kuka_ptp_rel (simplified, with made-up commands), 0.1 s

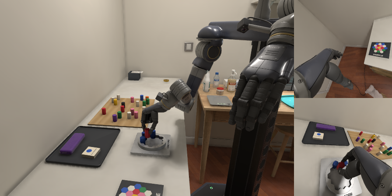R joints 25 23 -52 105 -24 -111 98, 476 -213 84, 29 6 -96, 22 -97 1, 9, tips 15 29 124, 15 61 126, 7 45 63, -10 43 56, -22 42 51. L joints 44 88 -52 89 62 -98 33, 559 240 353, 0 0 -100, -100 0 0, 96, tips 15 12 123, 21 -106 124, 4 -106 125, -13 -107 122, -28 -104 102. Torso joints 601. Base. Camera 957 401 522, -58 -74 -34, -79 62 -1

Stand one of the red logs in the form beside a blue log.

R: PTP_REL {A1 0.25, A2 -0.40, A3 -0.07, A4 -0.19, A5 -0.20, A6 0.56, A7 0.01}
R: GRIP(0.0)
